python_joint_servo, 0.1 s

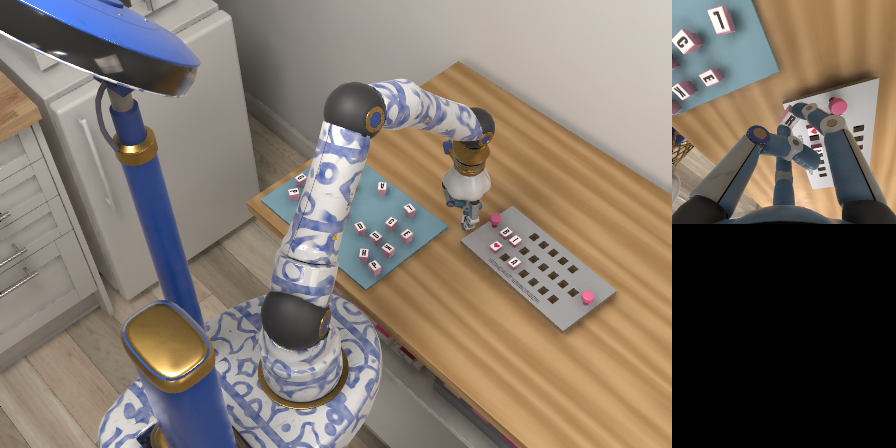R joints -26 38 -25 98 23 49 41, 539 68 83, -1 3 -100, 62 -78 -3, 29, tips 0 29 102, 17 10 151, -17 10 151. Torso joints 581. Base. Camera -415 -717 1513, 40 50 -76, 75 -66 -5
arm.servo_j([-0.447, 0.671, -0.440, 1.710, 0.403, 0.857, 0.720])
arm.gripper.move(0.029)
arm.move_thumb(0.000, 0.029, 0.102)
arm.move_index(0.017, 0.010, 0.151)
arm.move_middle(-0.017, 0.010, 0.151)
torso.move(0.581)
base.move(0.000, 0.000, 0.000)

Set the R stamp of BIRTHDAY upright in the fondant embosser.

arm.servo_j([-0.361, 0.763, -0.514, 1.578, 0.480, 0.936, 0.930])
arm.gripper.move(0.014)
arm.move_thumb(0.000, 0.028, 0.102)
arm.move_index(0.009, 0.009, 0.149)
arm.move_middle(-0.009, 0.009, 0.149)
